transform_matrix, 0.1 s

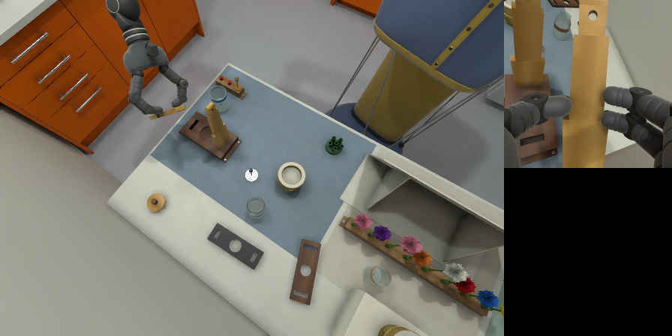R 838 -358 201, 28 74 -61, 94 -7 34, 33, tips 0 -29 159, 15 25 161, -15 26 161. Base. Camera 885 101 782, -18 -27 -94, -76 65 -4
matrix: -0.211 0.937 0.279 0.838 0.666 -0.071 0.742 -0.358 0.715 0.342 -0.609 0.201; gripper: 0.033; thumb: 0.000 -0.029 0.159; index: 0.015 0.025 0.161; middle: -0.015 0.026 0.161
base: 0.000 0.000 0.000

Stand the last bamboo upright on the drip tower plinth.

matrix: -0.187 0.967 0.175 0.835 0.547 -0.045 0.836 -0.372 0.816 0.252 -0.521 0.206; gripper: 0.018; thumb: 0.000 -0.017 0.153; index: 0.015 0.016 0.157; middle: -0.015 0.017 0.157
